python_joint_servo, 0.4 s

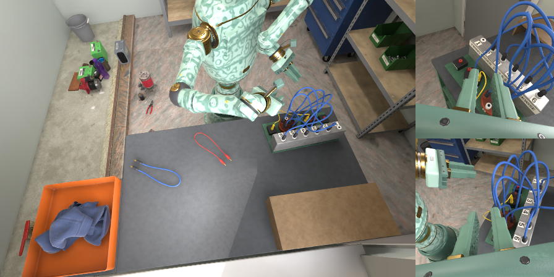R joints 95 61 -69 83 -72 101 -91, 489 -250 391, 1 84 -54, 100 -1 0, 18. L joints 133 -8 -116 113 -145 102 101, 455 -30 293, 84 14 -52, 16 -99 0, 18. Torso joints 393. Base. Camera 694 -745 1028, -37 27 -89, 69 72 -7
right.servo_j([1.651, 1.059, -1.207, 1.453, -1.263, 1.758, -1.595])
right.gripper.move(0.018)
left.servo_j([2.313, -0.132, -2.028, 1.979, -2.534, 1.779, 1.761])
left.gripper.move(0.018)
torso.move(0.393)
base.move(0.000, 0.000, 0.000)

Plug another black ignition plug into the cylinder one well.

right.servo_j([1.651, 1.062, -1.207, 1.454, -1.262, 1.759, -1.596])
left.servo_j([2.313, -0.134, -2.027, 1.978, -2.533, 1.780, 1.761])
base.move(0.003, -0.015, -0.092)
